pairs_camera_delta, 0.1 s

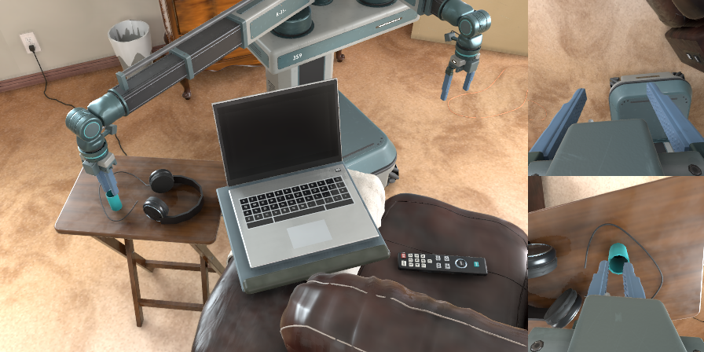R -420 35 1408, 4 67 74, -91 -28 31, 18. L 599 -265 1613, 5 67 74, -88 38 -29, 80. Camera 1734, -5 -67 -74

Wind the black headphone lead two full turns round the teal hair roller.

R: position x=+7 y=+0 z=-1 rotation rx=+1.0 ry=+17.8 rz=+19.6 | L: position x=+0 y=+0 z=+0
